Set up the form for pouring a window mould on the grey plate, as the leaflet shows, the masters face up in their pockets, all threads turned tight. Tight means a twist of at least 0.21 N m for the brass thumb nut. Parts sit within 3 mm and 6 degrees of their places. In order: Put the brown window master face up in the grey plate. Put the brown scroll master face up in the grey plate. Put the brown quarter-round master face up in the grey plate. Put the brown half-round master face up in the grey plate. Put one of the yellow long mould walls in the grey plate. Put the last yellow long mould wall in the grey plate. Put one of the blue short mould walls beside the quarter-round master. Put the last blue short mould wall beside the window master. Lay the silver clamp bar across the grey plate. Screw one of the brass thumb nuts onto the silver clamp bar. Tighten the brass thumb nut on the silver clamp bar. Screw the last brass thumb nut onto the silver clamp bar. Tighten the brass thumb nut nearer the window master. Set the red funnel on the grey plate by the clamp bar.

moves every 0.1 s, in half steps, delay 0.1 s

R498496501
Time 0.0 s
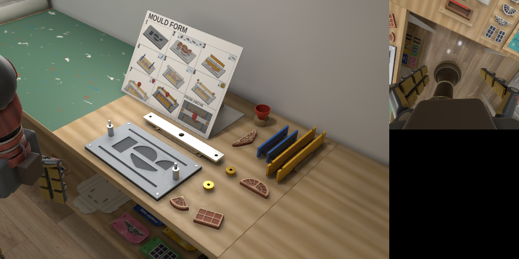C537 R432636364500600500469500405132e375488403

B501500501
B504499503
R498498501 B508498505
B512496508
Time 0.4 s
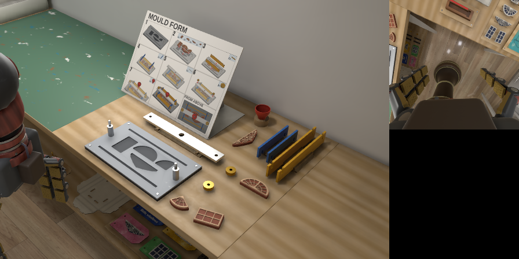C537 R433636364500600500470500405132e376488403

B516495511
B520494513
B523494515
B526493518
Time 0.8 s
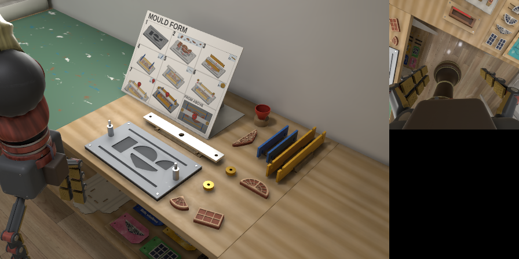C537 R442636363500600500473500404132e383488400

B530492520
B533491522
B534491523
B536490524
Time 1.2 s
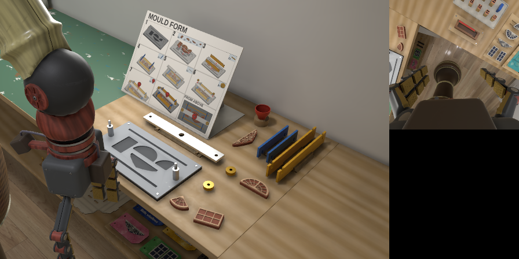C537 R458636364500600500479500402132e397488397

B538490525
B540490526
B540489527
B540489527
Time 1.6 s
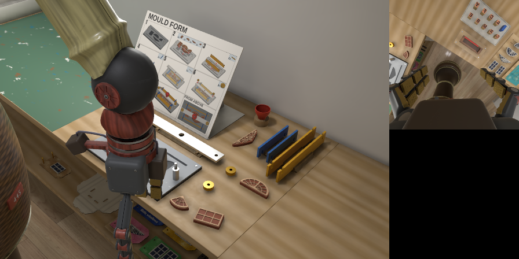C537 R478636366500600500487500401132e414488394

B540490527
B540490527
B539489526
B538490525
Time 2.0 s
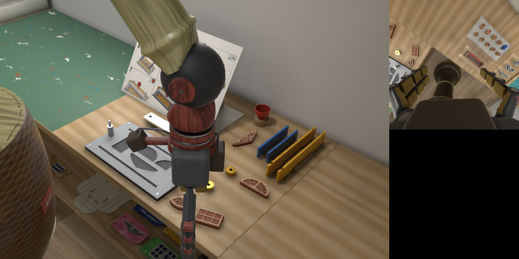C537 R499636369500600500495500400132e432488392

B536491524
B534491523
B531491521
B528492519
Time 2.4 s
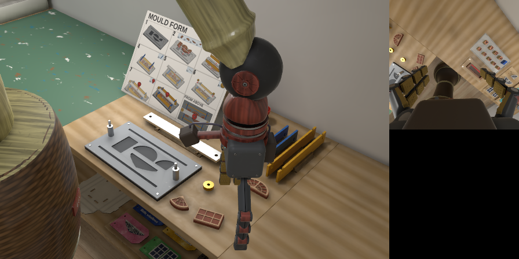C537 R518636374500600500503500400132e449488392

B525493517
B522494515
B519495513
B515496510
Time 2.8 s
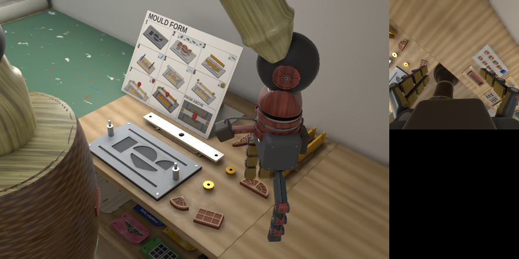C537 R530636378500600500507500400132e461488393

B511497507
B507498504
hold
hold
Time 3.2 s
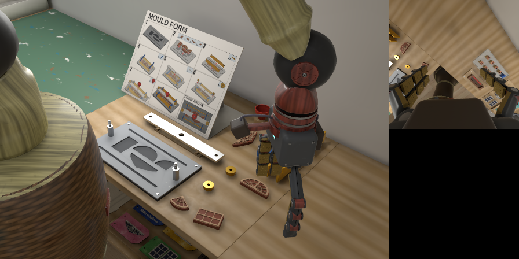C537 R535636380500600500509500400132e467488393

hold
hold
hold
hold
